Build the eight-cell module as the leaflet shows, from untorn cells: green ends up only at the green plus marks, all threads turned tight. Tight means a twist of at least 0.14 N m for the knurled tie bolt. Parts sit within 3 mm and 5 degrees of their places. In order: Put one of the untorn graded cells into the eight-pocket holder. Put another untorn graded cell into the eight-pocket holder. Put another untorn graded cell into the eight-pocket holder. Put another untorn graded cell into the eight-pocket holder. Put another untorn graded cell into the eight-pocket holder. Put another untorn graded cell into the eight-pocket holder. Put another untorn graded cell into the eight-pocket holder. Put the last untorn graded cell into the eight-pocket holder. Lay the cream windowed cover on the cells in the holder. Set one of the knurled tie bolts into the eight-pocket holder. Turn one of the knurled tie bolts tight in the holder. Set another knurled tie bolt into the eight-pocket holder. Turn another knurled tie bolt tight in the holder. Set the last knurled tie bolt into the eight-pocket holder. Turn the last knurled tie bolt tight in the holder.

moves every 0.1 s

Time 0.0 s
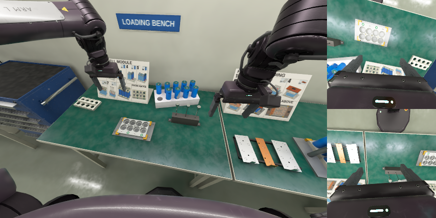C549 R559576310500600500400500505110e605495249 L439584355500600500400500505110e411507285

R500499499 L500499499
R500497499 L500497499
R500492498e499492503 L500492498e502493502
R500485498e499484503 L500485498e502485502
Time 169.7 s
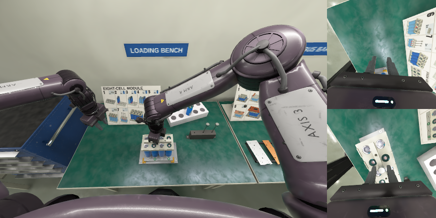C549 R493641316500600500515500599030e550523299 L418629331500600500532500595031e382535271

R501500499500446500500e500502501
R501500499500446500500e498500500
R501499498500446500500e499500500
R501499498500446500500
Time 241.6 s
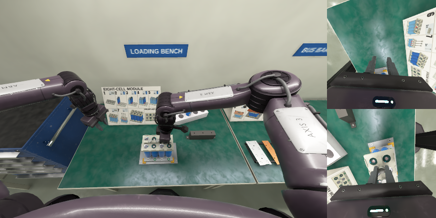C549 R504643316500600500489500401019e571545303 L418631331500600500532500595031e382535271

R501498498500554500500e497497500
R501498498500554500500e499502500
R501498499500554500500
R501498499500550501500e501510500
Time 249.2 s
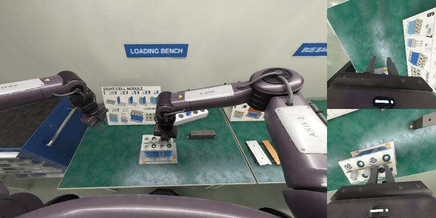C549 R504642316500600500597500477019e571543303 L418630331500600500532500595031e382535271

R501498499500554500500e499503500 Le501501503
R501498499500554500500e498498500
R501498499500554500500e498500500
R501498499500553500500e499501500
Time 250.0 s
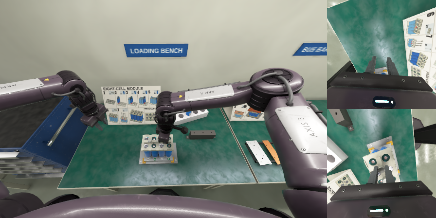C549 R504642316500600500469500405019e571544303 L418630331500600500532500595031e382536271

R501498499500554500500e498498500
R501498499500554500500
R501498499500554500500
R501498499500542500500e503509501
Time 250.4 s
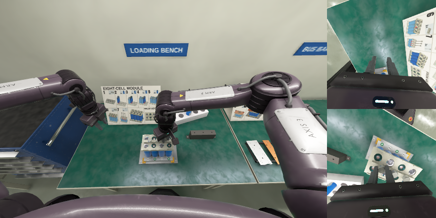C549 R504641316500600500410500456019e572546303 L418629331500600500532500595031e382535270

R501498499500520500500
hold
hold
hold
R501498499500499500511
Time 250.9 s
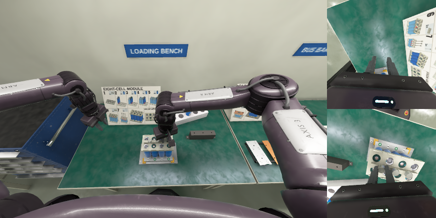C549 R504642316500600500406500465019e572547303 L418630331500600500532500595031e382536271

hold
hold
hold
hold
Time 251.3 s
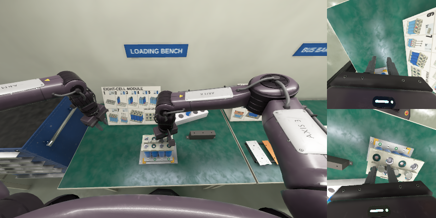C549 R504642316500600500407500464030e572547303 L418630331500600500532500595031e382536271

hold
R501500498500488500500
R501500498500466500500
R501499498500451500500e495487500
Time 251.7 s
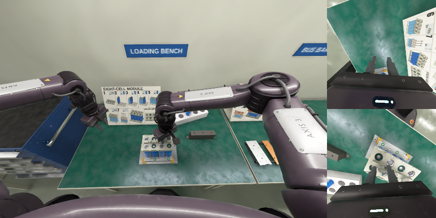C549 R504642316500600500424500435030e572546303 L418630331500600500532500595031e382536271

R501499498500447500500
R501499499500446500500e494484499
R501500499500446500500
R502499499500446500500
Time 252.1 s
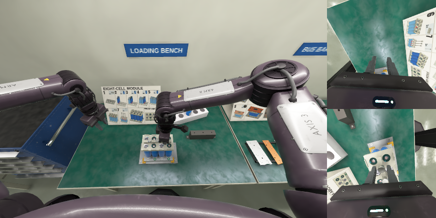C549 R504641316500600500496500400030e569538303 L418629331500600500532500595031e382535271

R502499498500446500500e492485499
R501499498500447500500
R500499499500447500500
R501500499500446501500e490484497
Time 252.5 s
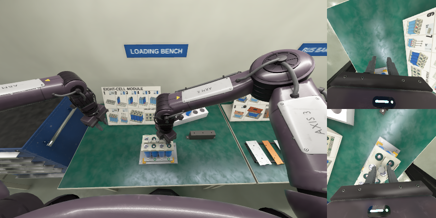C549 R504642316500600500570500429030e566533302 L418630331500600500532500595031e382536271

R501499499500446501500
R501499499501446500500
R501499499501446500500
R501499498500446500500e487485495
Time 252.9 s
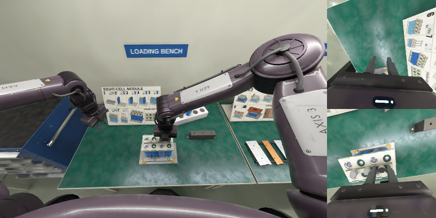C549 R504642316500600500600500503030e562526301 L418630331500600500532500595031e382536271

R502499499500446500500
R501499499500446500500e491491496
R501499499500447500500e496498499
R501500499500446500500e498500500
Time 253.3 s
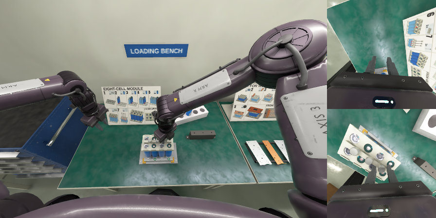C549 R504641316500600500566500575030e558521299 L418630331500600500532500595031e382536271

R501500499500446501500e499501501
R501499499500446501500e498499500
R502499498500446500500e498501500
R501500498500446500500e500504501
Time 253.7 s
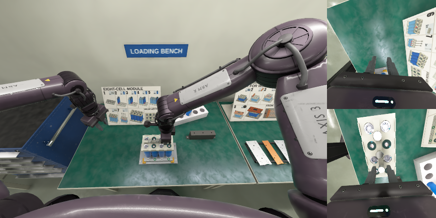C549 R504642316500600500489500599030e557520299 L418630331500600500532500595031e382535271

R501499499500446500500e498501500
R501499499500446500500e497499500
R501499499500446500500e500503502
R501500499500459500500
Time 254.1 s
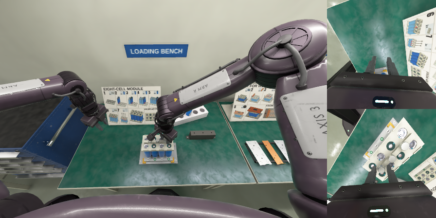C549 R504642316500600500421500561030e558521299 L418630331500600500532500595031e382536271

R501500499500481500500e500502501
hold
hold
R501499499501500500500
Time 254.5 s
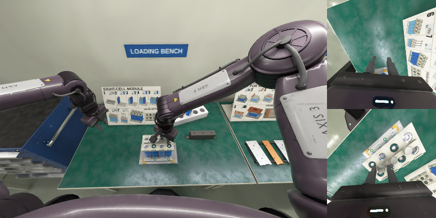C549 R504642316500600500416500554030e558521299 L418630331500600500532500595031e382536271

hold
hold
R501500498500500500470
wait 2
R501499499
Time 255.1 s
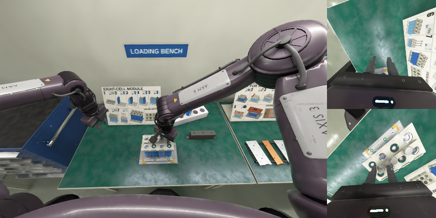C549 R504642316500600500415500553023e558521299 L418630331500600500532500595031e382536271

hold
hold
R501499499500512501500
R501499499500534501500
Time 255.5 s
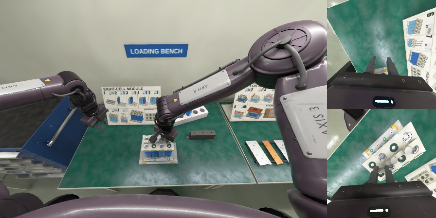C549 R504642316500600500420500559019e559522299 L418630331500600500532500595031e382536271

R501499499500549500500
R501499499500554500500
R501499499500554500500
R501499499500554500500
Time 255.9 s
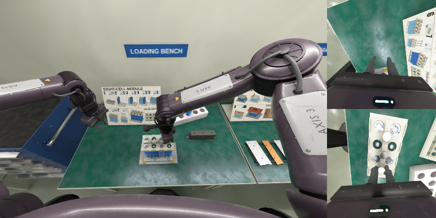C549 R504642316500600500485500599019e564529301 L418630331500600500532500595031e382536271

R501499499500554500500
R501499499500554500500e507514503
R501499499500554501500
R501499499500554501500
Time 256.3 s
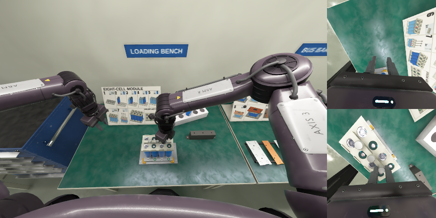C549 R504642316500600500563500578019e568536303 L418630331500600500532500595031e382536271

R501499499500554500500
R501499499500554500500
R501498499500554500500e504513501
R501498499500554500500
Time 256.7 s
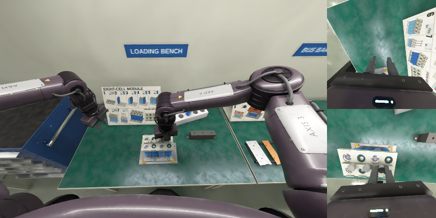C549 R504642316500600500600500507019e571542303 L418630331500600500532500595031e382536271

R501498499500554500500e501503500
R501498499500554500500e499499500
R501498499500553500500e498497500
R501498499500554500500e499502501
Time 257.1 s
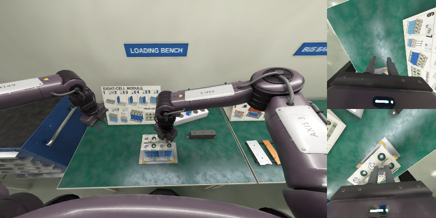C549 R504641316500600500573500432019e571543303 L418629331500600500532500595031e382535271

R501498499500554500500e499500501
R501498499500554500500e498499500
R501498499500554500500e499501500
R501498499500554500500e499499500
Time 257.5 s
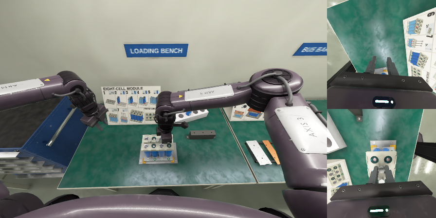C549 R504641316500600500510500400019e571544303 L418630331500600500532500595031e382535271

R501498499500554500500e498497500
R501498499500554500500e498499500
R501498499500554500500
R501498499500554500500e503510501
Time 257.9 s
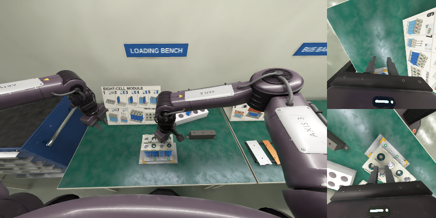C549 R504641316500600500426500432019e572544303 L418630331500600500532500595031e382535271

R501498499500542500500e501503501
R501498499500520500500
hold
hold
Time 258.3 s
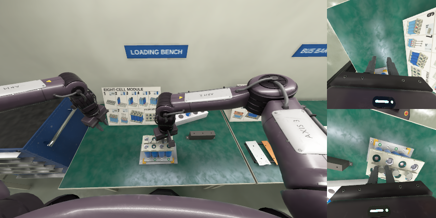C549 R504643316500600500406500465019e572547304 L418632331500600500532500595031e382536271

hold
R501498499500499500511
hold
hold
hold
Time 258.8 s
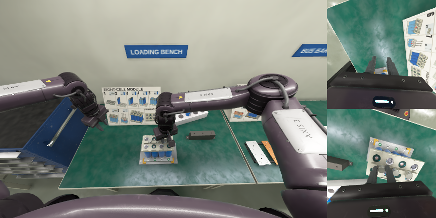C549 R504643316500600500407500464030e572547304 L418631331500600500532500595031e382536271

hold
hold
R501500498500488500500
R501500498500466500500
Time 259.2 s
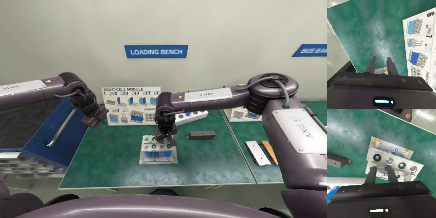C549 R504643316500600500413500451030e572547303 L418632331500600500532500595031e382536271

R501499499500451500500e495486500
R501499499500447500500
R501499499500446500500
R501499498500446501500e493485499
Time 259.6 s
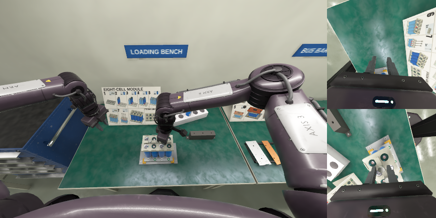C549 R504643316500600500475500403030e569541303 L418631331500600500532500595031e382536271

R501499499500446501500
R501499499501446500500
R501500499501446500500e490485498
R501499498500446500500
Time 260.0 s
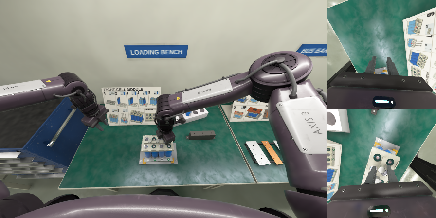C549 R504643316500600500555500416030e566534303 L418632331500600500532500595031e382536271

R501499499500447500500
R501499499500447500500e488483496
R502499499500446500500
R501499499500446500500
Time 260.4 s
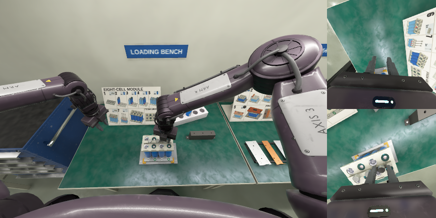C549 R504643316500600500599500483030e561526301 L418631331500600500532500595031e382536271

R501500498500446501500
R501500498500446501500e492491497
R501499499501446500500e495497499
R501499499501446500500e497500500
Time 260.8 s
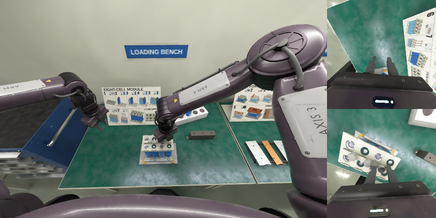C549 R504643316500600500579500561030e558522299 L418631331500600500532500595031e382536271

R501499499500446500500e500502501
R501499499500446500500
R501499499500446500500e497499500
R501499499500446500500e502504502
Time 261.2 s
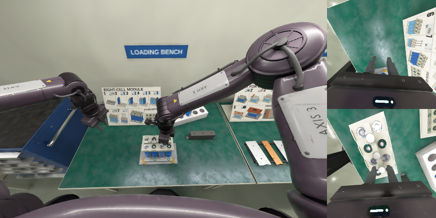C549 R504643316500600500509500600030e557522299 L418632331500600500532500595031e382536271

R501500499500447500500e500502501
R501500499500446500500e498500500
R501499499500446500500e501503501
R501499499500447500500
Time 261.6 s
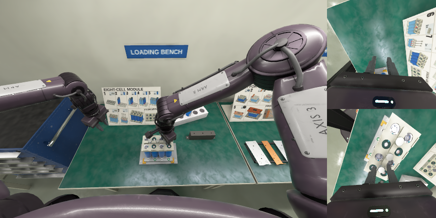C549 R504643316500600500434500575030e558522299 L418632331500600500532500595031e382536271

R501499499500459500500
R501499499500480500500
hold
hold
hold
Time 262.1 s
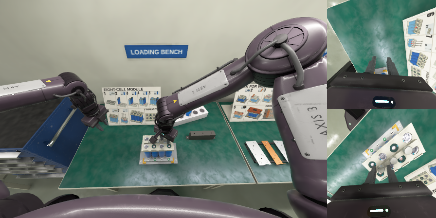C549 R504643316500600500415500553030e556520298 L418631331500600500532500595031e382536271

hold
hold
R501501498
hold
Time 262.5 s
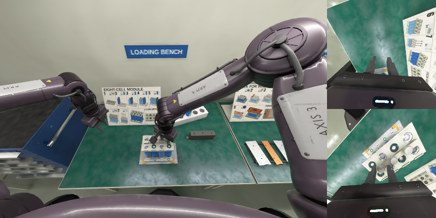C549 R504643316500600500416500554030e556520298 L418631331500600500532500595031e382536271

hold
hold
R501499499500500500470
hold
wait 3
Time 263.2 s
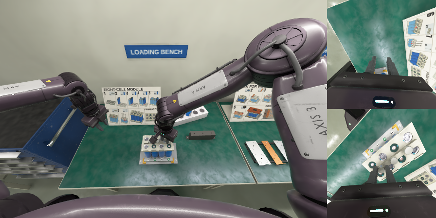C549 R504643316500600500416500554020e556520298 L418631331500600500532500595031e382536271

hold
hold
hold
R501499498500511501500
R501499498500532501500
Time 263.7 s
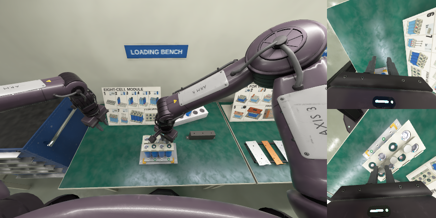C549 R504643316500600500424500565019e557521299 L418632331500600500532500595031e382536271

R501499499500546500500
R501499499500550500500
R501499499500551500500
R501499499500551500500
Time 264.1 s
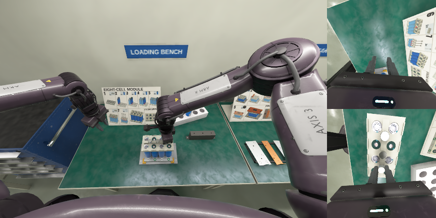C549 R504643316500600500490500599019e562528301 L418631331500600500532500595031e382536271

R501499499500551500500
R501499499500551500500
R501499499500551500500
R501499499500551500500
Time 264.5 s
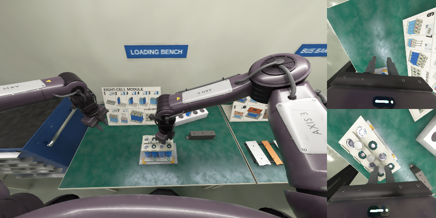C549 R504643316500600500563500578019e567535303 L418631331500600500532500595031e382536271

R501499499500551500500
R501499499500551500500e505514502
R501499499500551500500
R501499499500551500500
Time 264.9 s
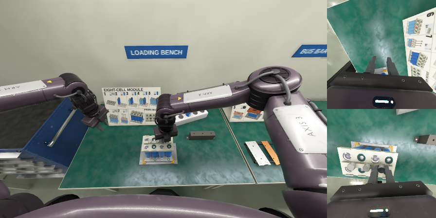C549 R504644316500600500599500511019e570542303 L418632331500600500532500595031e382536271

R501499499500551500500e503511500
R501499499500551500500
R501499499500551500500e499502500
R501499499500550500500
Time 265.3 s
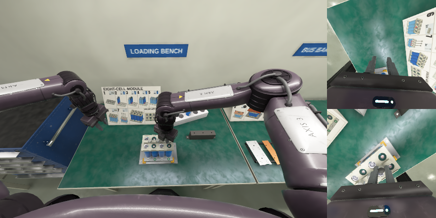C549 R504642316500600500579500438019e571544303 L418630331500600500532500595031e382536271

R501499499500551500500e499498501
R501499499500551500500
R501499499500551500500e497497500
R501499499500551500500
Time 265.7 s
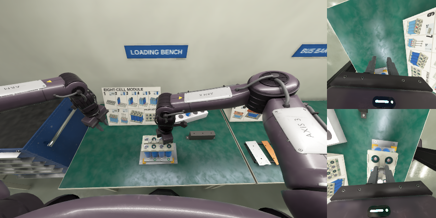C549 R504644316500600500522500402019e571545304 L418632331500600500532500595031e382536271

R501499499500551500500e499502500
R501499499500551500500e497497500
R501499499500551500500e498497500 Le502498504
R501499499500552500500e500499501
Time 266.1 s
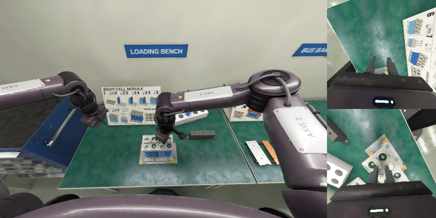C549 R504643316500600500440500420019e571545304 L418631331500600500532500595031e382536271

R501499499500546500500
R501499498500536500500
R501499498500525501500
R501499498500516501500e499502499
